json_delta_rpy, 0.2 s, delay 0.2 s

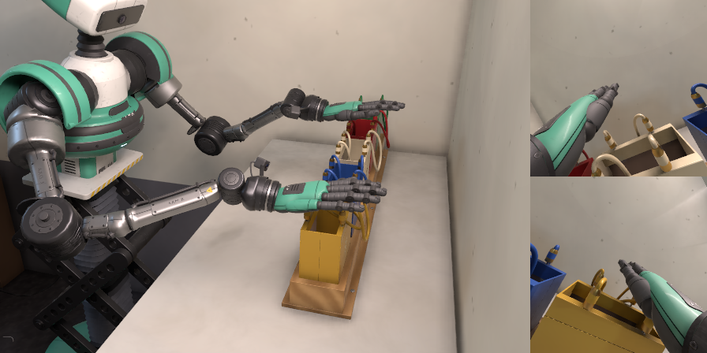R 704 -229 162, 69 13 -71, 72 -6 69, 29, tips 55 104 74, 27 144 96, 4 153 102, -18 145 97, -40 123 85. L 715 143 199, 69 -13 -71, -72 -7 -69, 29, tips 55 -104 74, 27 -143 97, 4 -153 102, -17 -145 97, -40 -123 85. Base. Camera 798 -1056 641, -26 87 -42, 96 28 -1

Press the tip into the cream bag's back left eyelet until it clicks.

{"right": {"position": {"x": 1.9, "y": -0.3, "z": -10.5}}, "left": {"position": {"x": -0.6, "y": 0.1, "z": 0.9}, "grip": 0.31}}
